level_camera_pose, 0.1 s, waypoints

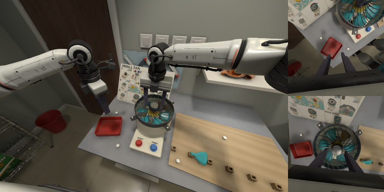R 51 373 340, 0 100 0, 96 0 -29, 70. L -193 358 306, 0 100 0, 69 0 -72, 44. Base. Head 10 42. Camera 585, 0 67 74, 100 0 0
R513593335500600500596500471070 L452589326500600500569500428044 B500500500 E500500

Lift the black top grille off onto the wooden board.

R513597335500600500596500471070 L452589327501600499570499428044 E505496
